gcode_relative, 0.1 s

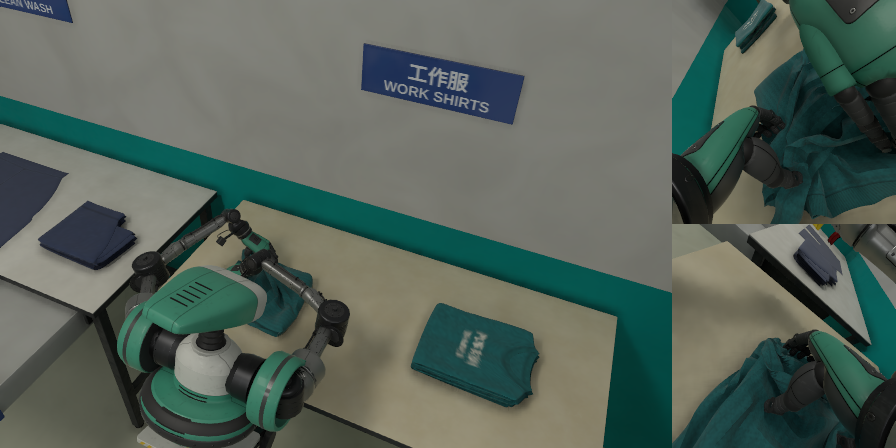R 474 201 837, -1 0 -100, 3 100 0, 85, tips 15 -3 124, 21 97 125, 4 97 125, -13 98 122, -27 94 107. L 627 193 835, 3 1 -100, -4 100 0, 74, tips 15 -2 124, 21 -92 125, 4 -91 126, -12 -92 122, -28 -93 107. Base. Camera -639 -681 2336, 69 31 -65, 43 -90 2

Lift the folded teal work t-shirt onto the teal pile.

T1 G91 G1 X0.2 Y0.0 Z-0.6 A0.0 B0.0 C0.0 S85.0
T2 G91 G1 X0.1 Y0.1 Z-0.9 A0.0 B0.0 C0.0 S74.5
